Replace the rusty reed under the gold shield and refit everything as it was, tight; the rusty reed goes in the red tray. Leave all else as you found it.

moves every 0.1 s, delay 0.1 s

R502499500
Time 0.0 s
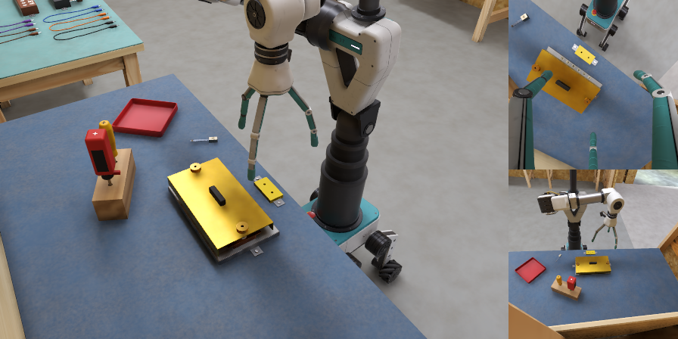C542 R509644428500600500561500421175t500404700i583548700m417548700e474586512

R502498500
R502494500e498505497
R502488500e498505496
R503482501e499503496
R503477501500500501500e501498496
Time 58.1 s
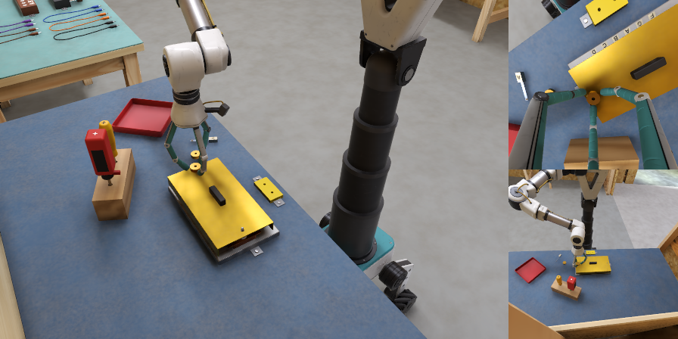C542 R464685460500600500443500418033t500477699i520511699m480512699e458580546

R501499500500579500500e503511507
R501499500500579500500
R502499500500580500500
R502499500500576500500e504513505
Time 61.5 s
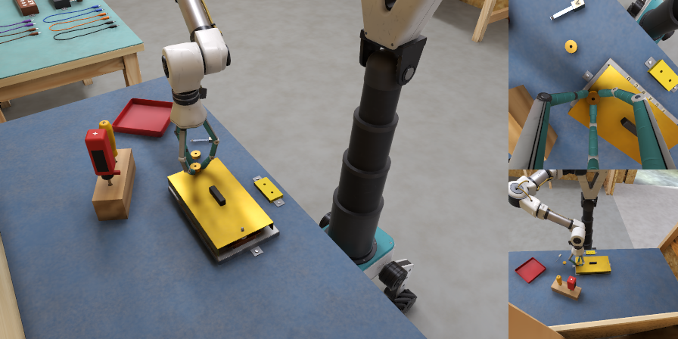C542 R463685460501600501574500433022t500483699i515509699m485509699e457574542

R502498500500421500500
R502498499500422500500
R502498500500422500500e499488494
R502498500500422500500
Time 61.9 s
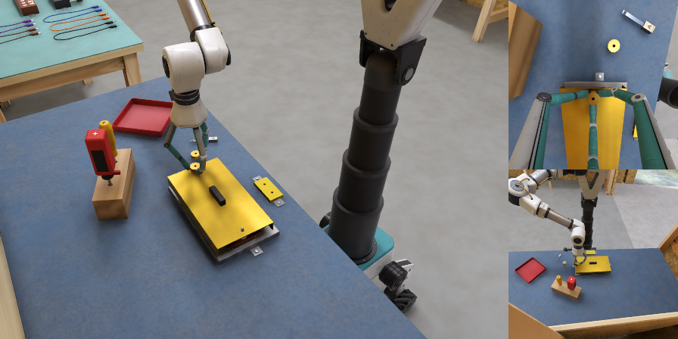C542 R463685460500600501599500514022t500483699i515509699m485508699e456570540

R502498500500421500500
R502498500500421500500e499487495
R502498500500421500500
R502498500500426500500
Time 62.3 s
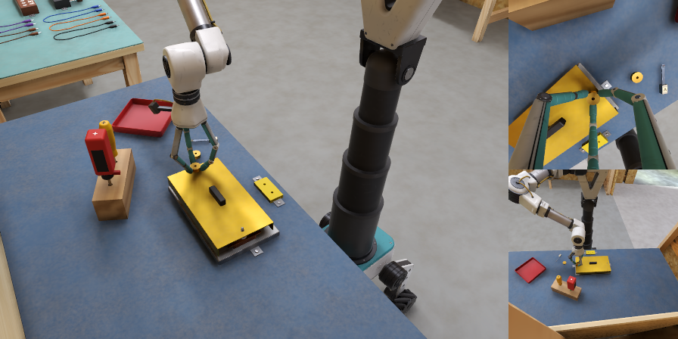C542 R463685460500600501554500584022t500483699i515509699m485509699e456566538

R502498500500446500500
R502498500500469500500
hold
hold
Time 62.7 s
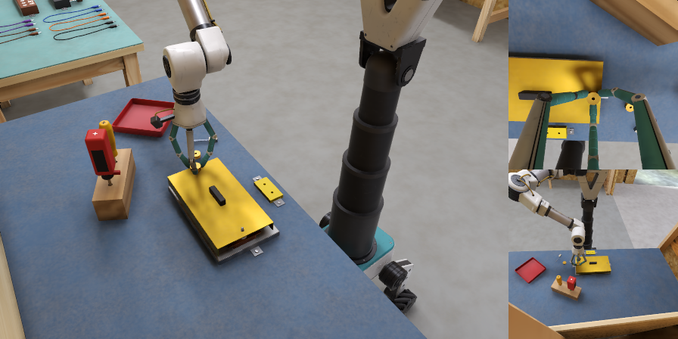C542 R463685460500600500490500600022t500483699i515508699m485509699e456563537

hold
hold
R502498500500505500500t500505499i493496498m507497498e500498501
R502498500500513500500t500501500i500500501m500500501e500499502
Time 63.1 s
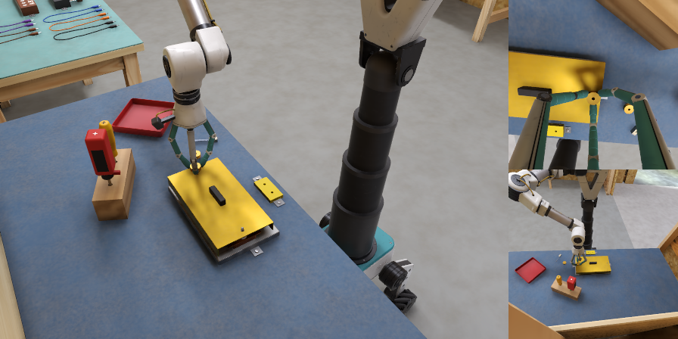C542 R463685460500600500487500599022t500483699i515509699m485509699e456563537

R502498500500533500500t500499500i501500500m499500500
R502499500500554500500t500498499i501501499m499500499
R501499500500569500500t500498500i500501499m498501499e500510507
R501499500500576501500t500497500i501502500m497501500
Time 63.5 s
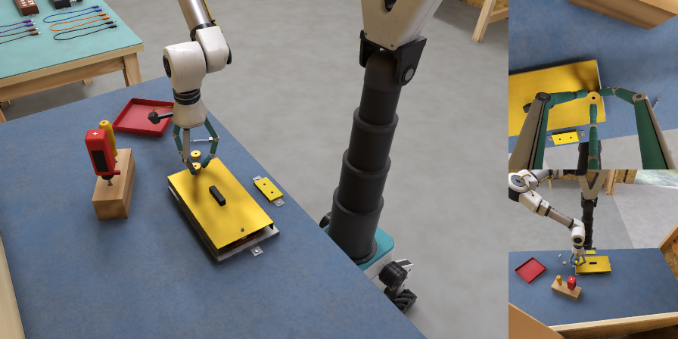C542 R464685460500600500525500597026t500481698i518509699m484510699e456564537

R501499500500578501500t500498500
R501499500500579500500t500499500i502501500
R501499500500580500500t500499500m499501500e501512508
R501499500500580500500t500499501
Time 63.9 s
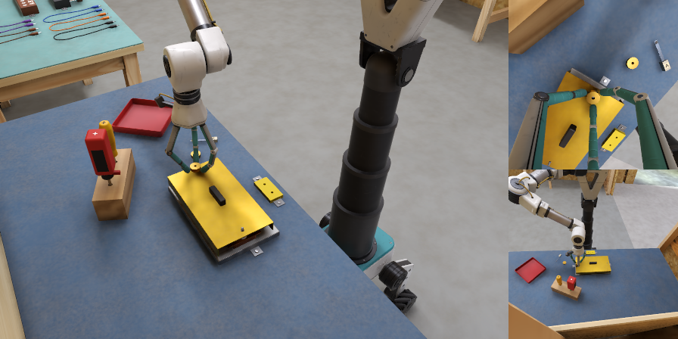C542 R463685460500600500590500544031t500478699i519511699m481511699e456568539

R501498499500580500500i501501500m499501500
R502499500500579500500t500499500e502513507
R501499500500579500500t500499500
R501499500500579500500e502512507
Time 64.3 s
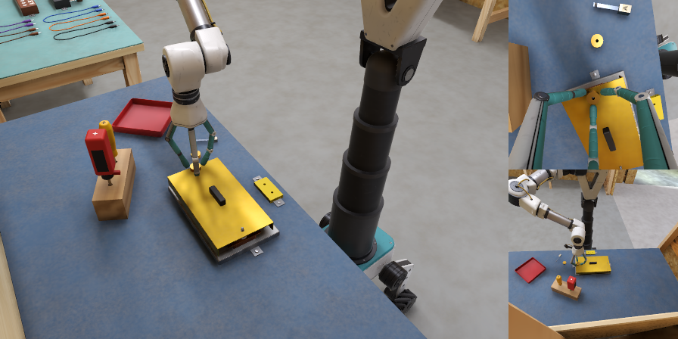C542 R463685460500600500586500449034t500477699i520512699m480512699e457573542

R501499500500580500500
R502499500500580500500e502512507
R502499500500580500500
R502499500500579500500e502510507
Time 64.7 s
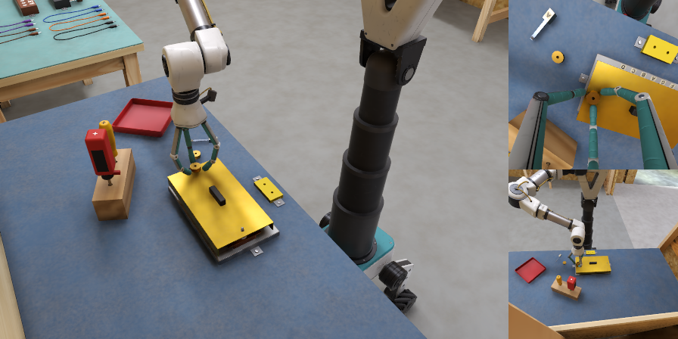C542 R463685460501600500526500404034t500476699i521512699m480512699e457576544

R501499500500579500500
R501498500500579500500
R502499500500580500500e503513507
R502499500500580500500
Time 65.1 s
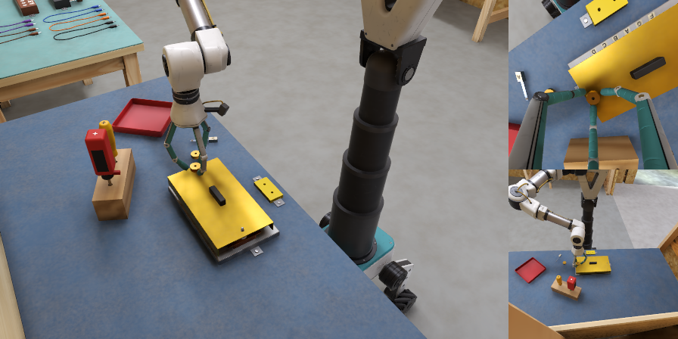C542 R463685460501600500443500418034t500476699i521512699m480512699e458580545

R502499500500580500500e503511506
R501499500500579500500
R501499500500579500500
R501499500500575500500e503511506
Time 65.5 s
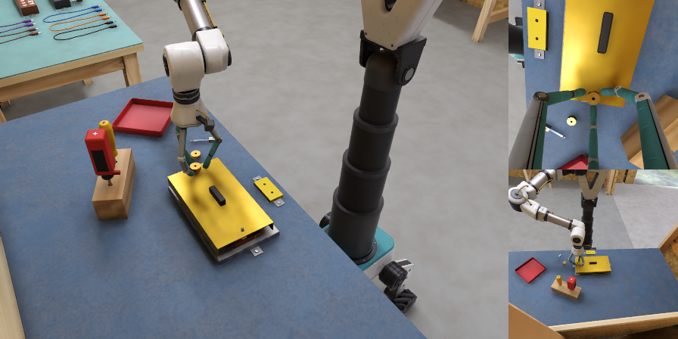C542 R464685460500600499400500492034t500476699i521512699m480512699e459584547

R502499500500555500500
R501498500500532501500
hold
hold
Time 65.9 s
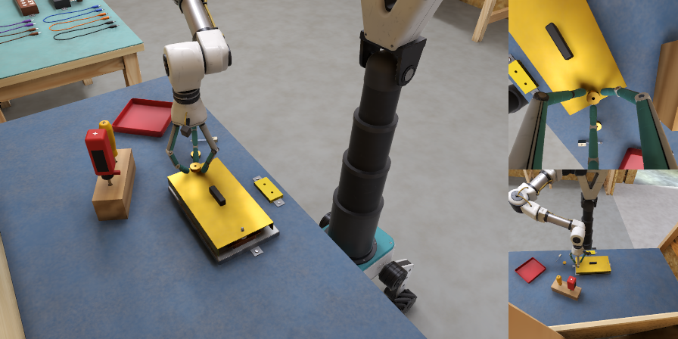C542 R463685460500600499412500548034t500476699i521512699m480512699e460587548

hold
hold
R502499500500497500500t500505500i496498500m503498500
R502499500500494500500
R502499500500491500500t500505500i496498500m503498500
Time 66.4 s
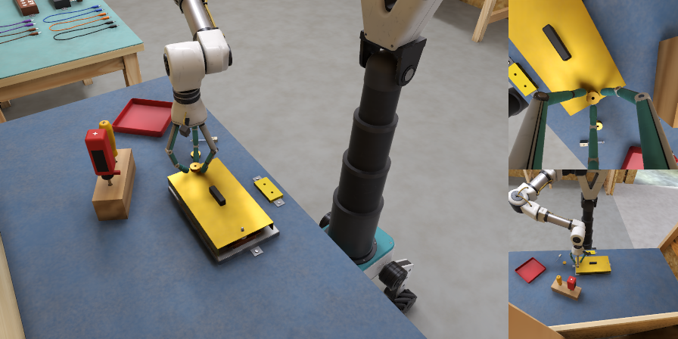C542 R463685460499600500413500549032t500478699i520511699m481511699e460587548

R501499500500490500500t500501500i496498500m503498500
R501499500500490500500i496498500m503498500
R501499500500487500500i501500500m499500500
R502499500500470500500t500506498i496497498m504498498
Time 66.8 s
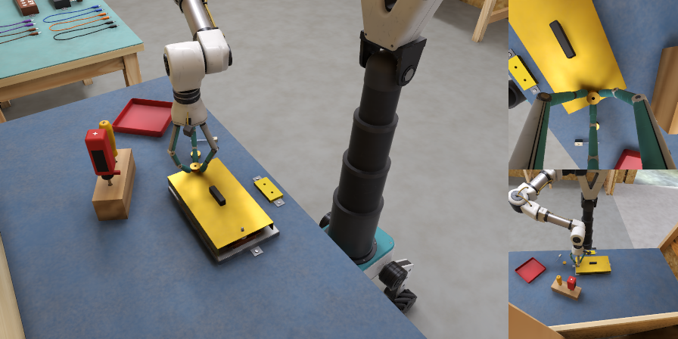C542 R463685460500600499408500540025t500480700i516510700m484509699e460586548

R502499500500449500500t500510497i490493496m510496497e498492498
R501499499500433500500t500512497i486491495m514494496
R501498499500425500500t500510497i486490495m514494496e496485496
R501498499500423500500i487490495
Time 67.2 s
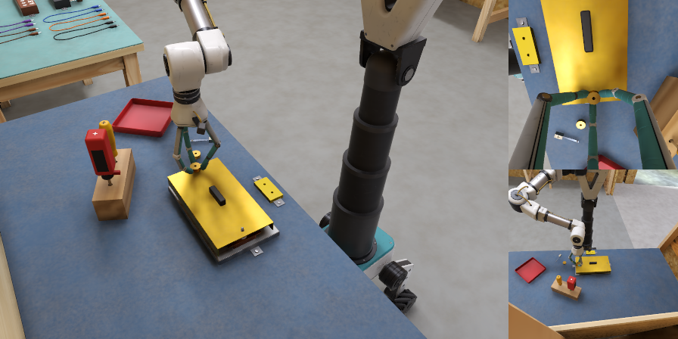C542 R464685460500600499400500496022t500483699i515510699m485508699e459584547

R501498499500422500500m514496495
R502498499500422500500e497487496
R502498499500421500500
R502498499500421500500
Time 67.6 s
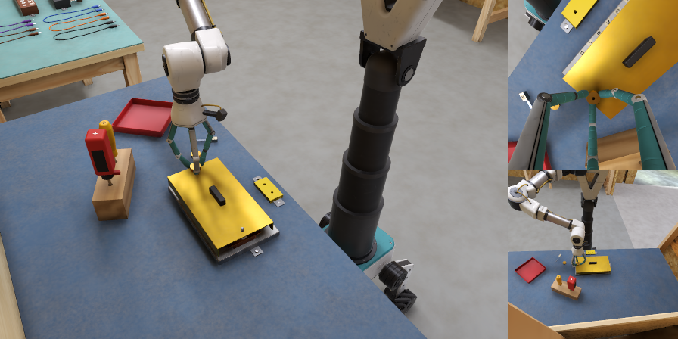C542 R463685460501600500446500416022t500483699i514510699m485508699e458579545

R502498499500421500500t500506498i492492497m510499497e497485494
R502498500500421500500t500507498i491491496m512498497
R502498500500422500500t500509497i489491495m514497496
R502498500500422500500m513497496
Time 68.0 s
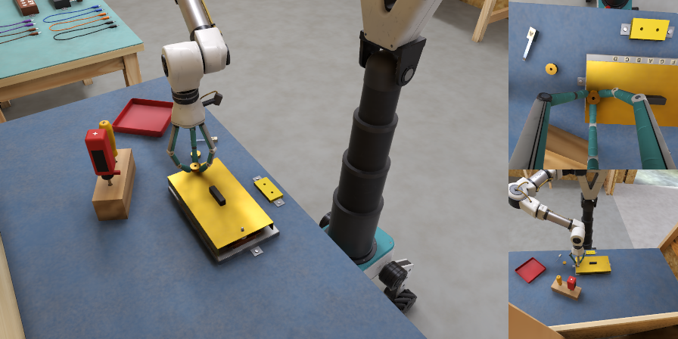C542 R463685460501600500529500404022t500483699i515509699m485508699e457575543

R503498500500422500500e498487495
R503498500500421500500i487490495m515496495
R503498500500421500500
R502498500500421500500t500510497e499488495
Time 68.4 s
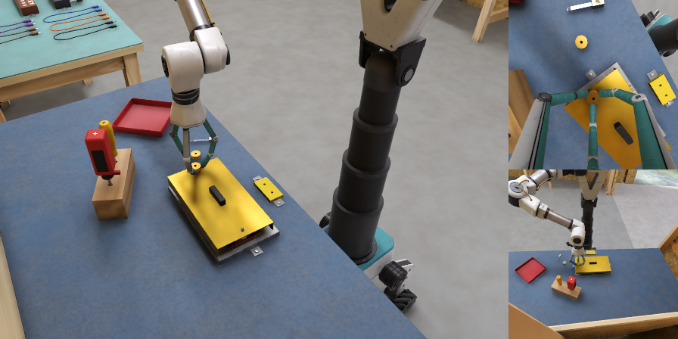C542 R463685460501600500587500451022t500483699i515509699m485508699e457572542

R502498500500422500500m514497496
R502498501500422500500
R502498501500422501500e499487496
R502498501500421500500
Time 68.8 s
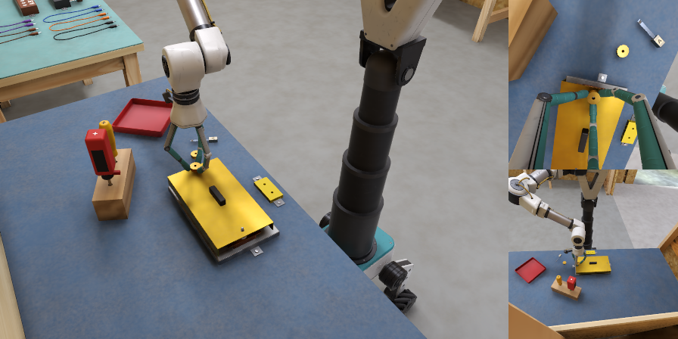C542 R463685459500600501594500534022t500483699i515509699m485508699e456569540

R501498501500421500500
R501498501500421500500e500489497
R501498501500426500500
R501498500500446500500
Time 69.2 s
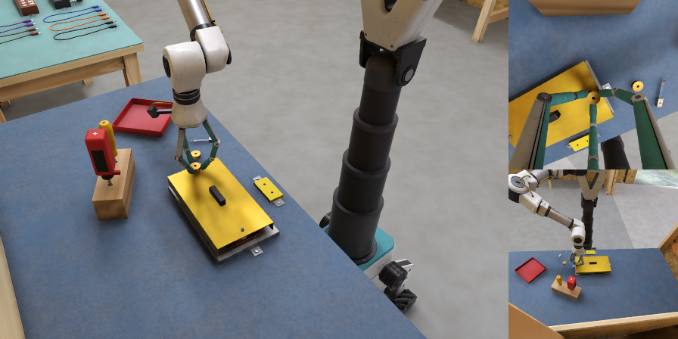C542 R464685460500600500534500594022t500483699i515509699m485508699e456565538

R501499500500469500500
hold
hold
R501498500
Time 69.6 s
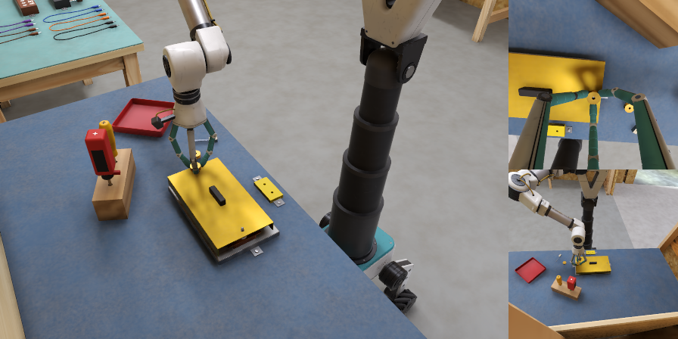C542 R464685460500600500488500599022t500483699i515509699m485508699e456563537

hold
R501498500500503501500t500505499i493496498m507498498
R501498500500507501500t500500499i500500501m500500501
R501498500500522500500t500499500i501500500m499500500
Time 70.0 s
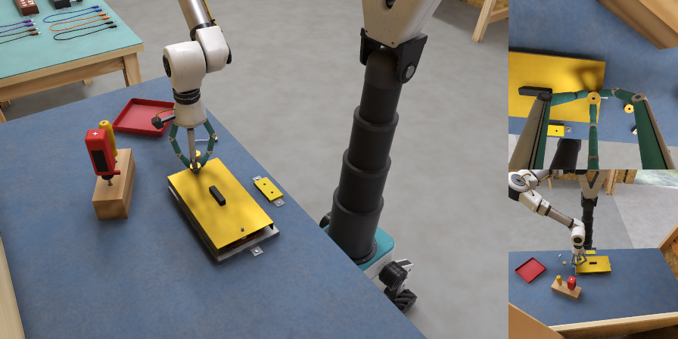C542 R464685460499600500489500599023t500482699i516509700m485509699e456563537

R501499500500544500500t500499500i501501500m499501500
R501499500500563500500t500498500i502501499m499501499
R502499500500574500500t500498500m498501500e501513508
R502499500500577500500t500498500i502501500m498501500
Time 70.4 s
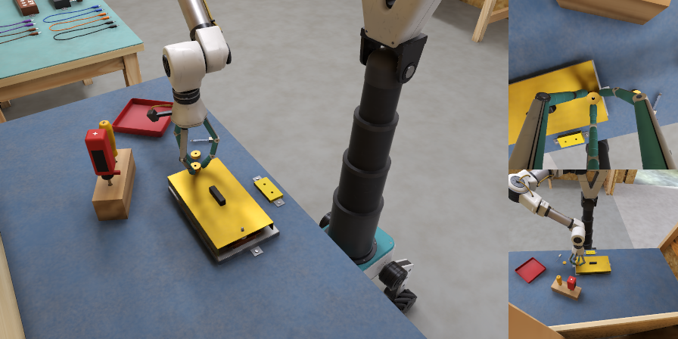C542 R463685460500600501545500589028t500480699i518510699m483510699e456566539

R502499500500579501500e501511507
R501499500500579501500t500498500m498501500
R501499500500579501500i501501500
R501498499500579500500e501510506
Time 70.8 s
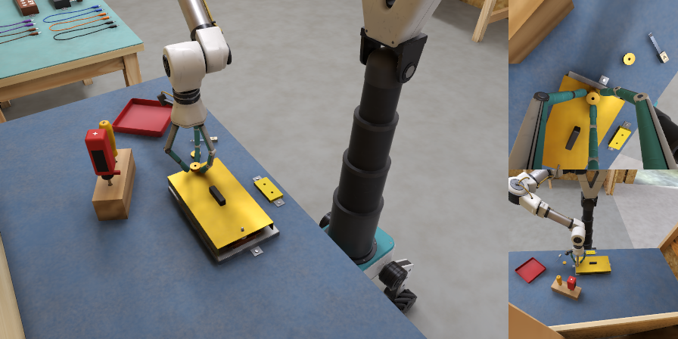C542 R463685460500600500597500523032t500477699i519511699m481511699e457570541

R502499500500580500500
R501499500500580500500
R502499500500580500500
R501499500500579500500e502511507
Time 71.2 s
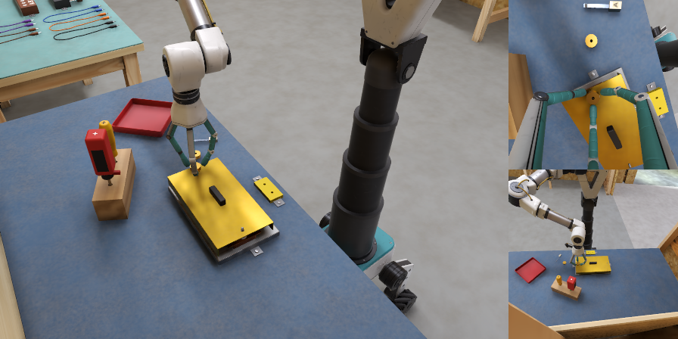C542 R463685460500600501586500449033t500477699i520512699m480511699e457573542

R501499500500579500500
R501499500500579500500
R502499500500580500500
R502498500500580500500e503512508
